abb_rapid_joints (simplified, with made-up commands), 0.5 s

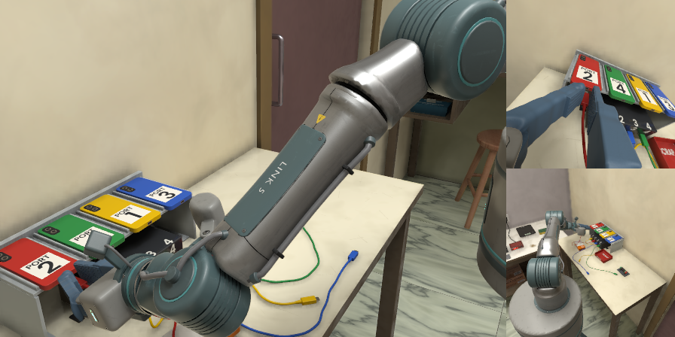R joints -72 81 51 -89 61 -60, 484 695 117, 94 6 -33, 11 -99 13, 11. Torso joints 305. Camera -64 947 526, 61 -67 -41, -74 -67 -1
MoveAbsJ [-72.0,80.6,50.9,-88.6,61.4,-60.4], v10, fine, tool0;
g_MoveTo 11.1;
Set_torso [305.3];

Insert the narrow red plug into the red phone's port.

MoveAbsJ [-71.1,81.9,48.0,-88.4,60.7,-62.2], v30, fine, tool0;
g_MoveTo 7.4;
